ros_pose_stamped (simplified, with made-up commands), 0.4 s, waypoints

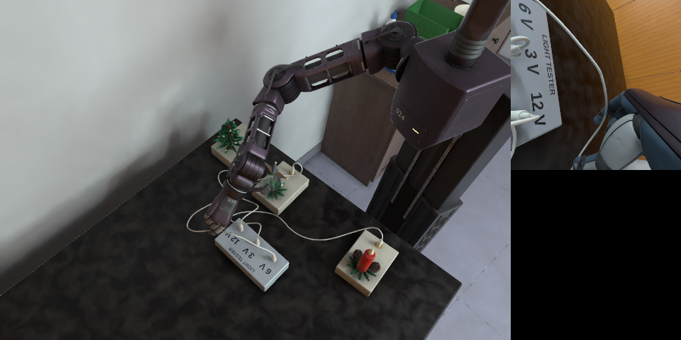R 638 -60 1105, 36 -31 -88, 65 76 0, 32, tips 13 9 104, 13 69 106, 6 37 62, -8 34 56, -18 32 50. Base. Camera 747 438 2071, -24 -52 -82, -91 42 0
pose: {position: {x: 0.6382, y: -0.0600, z: 1.1051}, orientation: {x: 0.336, y: 0.910, z: -0.084, w: 0.227}}
gripper: {position: 0.0315}
thumb: {thumb_x: 0.0125, thumb_y: 0.0090, thumb_z: 0.1044}
index: {index_x: 0.0126, index_y: 0.0695, index_z: 0.1055}
middle: {middle_x: 0.0056, middle_y: 0.0367, middle_z: 0.0623}
ring: {ring_x: -0.0081, ring_y: 0.0336, ring_z: 0.0555}
little: {little_x: -0.0182, little_y: 0.0325, little_z: 0.0499}
base: {forward: 0.0000, left: 0.0000, turn_left: 0.000}

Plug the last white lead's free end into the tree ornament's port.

pose: {position: {x: 0.6371, y: -0.0568, z: 1.1361}, orientation: {x: 0.336, y: 0.910, z: -0.084, w: 0.228}}
gripper: {position: 0.0313}
thumb: {thumb_x: 0.0127, thumb_y: 0.0089, thumb_z: 0.1047}
index: {index_x: 0.0126, index_y: 0.0697, index_z: 0.1055}
middle: {middle_x: 0.0056, middle_y: 0.0367, middle_z: 0.0624}
little: {little_x: -0.0181, little_y: 0.0325, little_z: 0.0499}
base: {forward: -0.0001, left: 0.0000, turn_left: 0.000}
